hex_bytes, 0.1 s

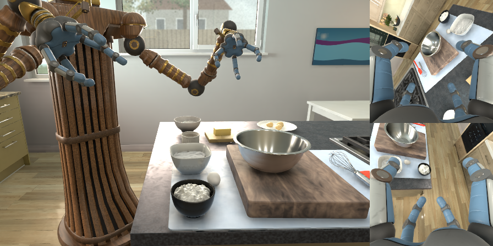R -248 52 672, 69 66 -30, -56 23 -79, 126, tips 0 -110 179, 109 0 179, 0 35 179, -35 0 179. L 240 43 1148, 4 55 -83, -99 13 4, 159, tips 0 92 179, 87 0 179, 0 -87 179, -87 0 179. Camera 435, 0 28 96, 100 0 0

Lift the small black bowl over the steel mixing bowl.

7D77E491C7DF7B786A5C480080080080080080080080080080080080081B7A68B37FD7F572F4578007D18007D380080080082C80082C800800
